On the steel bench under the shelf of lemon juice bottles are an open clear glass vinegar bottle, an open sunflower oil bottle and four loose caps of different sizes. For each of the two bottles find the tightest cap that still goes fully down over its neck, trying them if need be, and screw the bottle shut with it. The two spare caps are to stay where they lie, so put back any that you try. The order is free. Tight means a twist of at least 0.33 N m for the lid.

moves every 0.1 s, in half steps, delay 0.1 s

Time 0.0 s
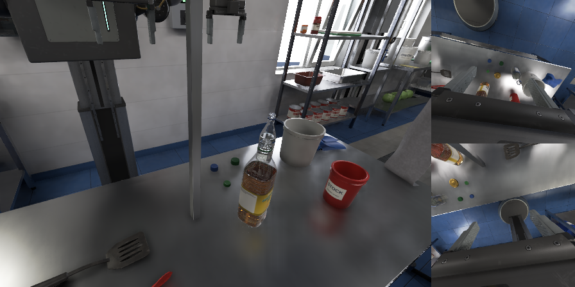C532 R446519392500600500412500453110e380430395 L508522453500600500588500547110e507433514

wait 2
L504502503498502501500
L510504506497506499500
L515508513495508498500e502512523
L519512517493512499500e503516534
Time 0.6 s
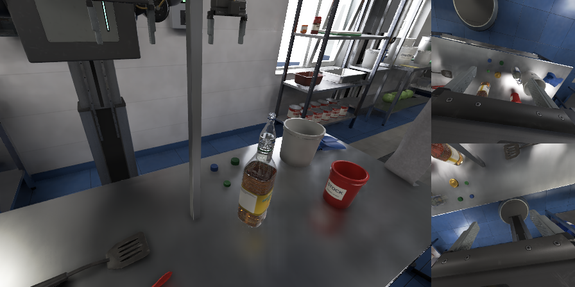C532 R446519391500600500412500453110e380430395 L510523454500600499589500545110e507434515

L523516520488516499500e506526544
L527522523488522499500e508534549
L529530524488526497500e510542553
L530538525487530495500e512550556
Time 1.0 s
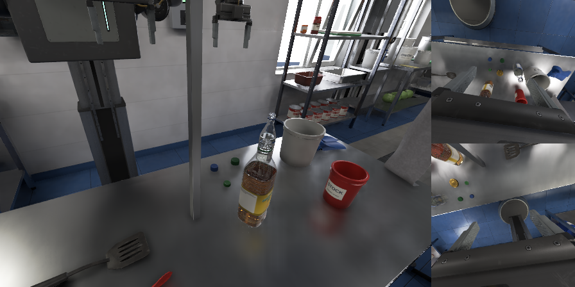C532 R446519392500600500412500453110e380430395 L515526458500600491594503533110e509439524

L527544524484534494500e513558558
L521552521484538494500e515568555
L516562515483544493500e517578549
L510570506484550490500e519586544
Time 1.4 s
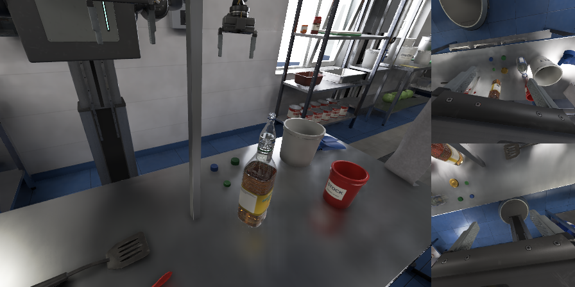C532 R446519392500600500412500453110e380430395 L520536463499598480600503508110e512451535

L503576496483554488500e521592534
L493580486485560487500e526598521
L483582475486566485500e529600508
L475584463484570481500e528600493
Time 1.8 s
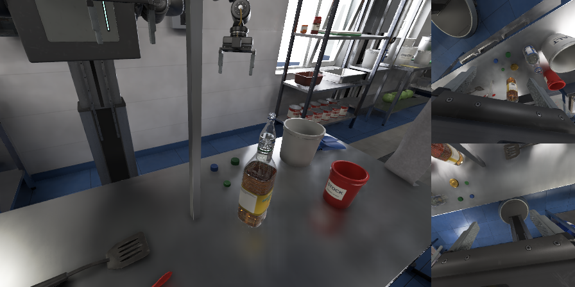C532 R446519392500600500412500453110e380430395 L520552462496595469595494469110e516470542

L467582449485574478500e532598478
L459576442485578474500e533590466
L453570436486582471500e532584451
L451560431487584469500e531576440
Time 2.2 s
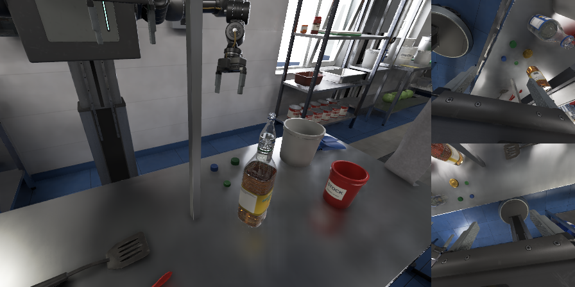C532 R446519392500600500412500453110e380430395 L513569452492592462563475427110e522490539

L449552431488586466500e530566430
L449544431488588461500e528546420
L454534433491586458500e528532415
L458528440492584457500e523522415
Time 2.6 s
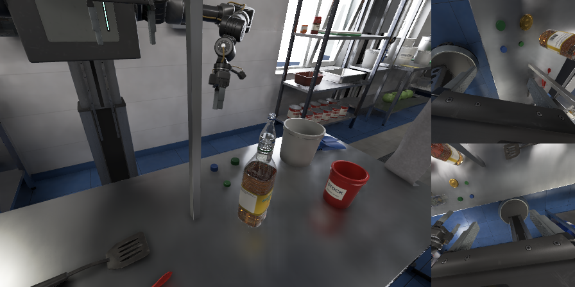C532 R446519392500600500412500453110e381430395 L503579438491591459503459409110e528503525

L464524449494580456500e519510415
L473518453495576458500e514500420
L480510459497572457500e513488422
L485506465498568459500e507482428
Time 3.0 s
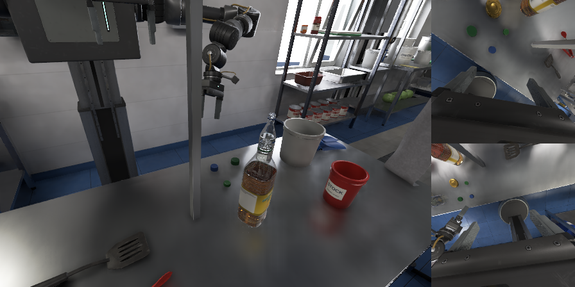C532 R446519391500600500412500453110e380430395 L496583427495591460443464426110e532506507

L492502470499560461500e504478436
L498500477500552464500e502478444
L502498481502546468500e501478451
L504498485502538472500e500480460
